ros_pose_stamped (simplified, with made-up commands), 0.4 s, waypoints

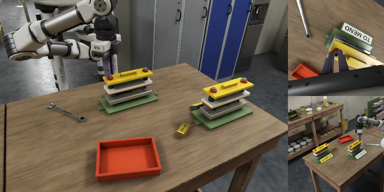R 619 -41 1004, 1 0 -100, -63 78 -1, 13. Base. Camera 1266 -254 1343, -74 40 -55, 47 88 1
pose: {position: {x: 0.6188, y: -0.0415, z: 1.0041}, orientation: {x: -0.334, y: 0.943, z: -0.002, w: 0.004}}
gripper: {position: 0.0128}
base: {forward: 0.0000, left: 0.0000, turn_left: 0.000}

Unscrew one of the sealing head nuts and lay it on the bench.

pose: {position: {x: 0.6163, y: -0.0492, z: 1.0249}, orientation: {x: -0.248, y: 0.969, z: -0.002, w: 0.003}}
gripper: {position: 0.0088}
